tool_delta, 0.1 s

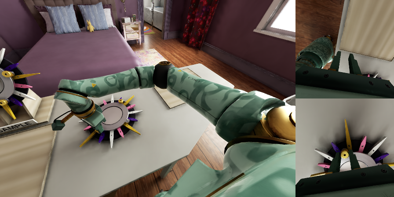R -216 420 225, 0 100 0, -86 0 50, 25. L -382 306 -32, 1 100 -1, -37 1 93, 24. Base. Head -37 46. Camera 469, 0 72 69, 100 0 0

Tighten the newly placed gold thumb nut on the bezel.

R501500500500500559490 L500500500
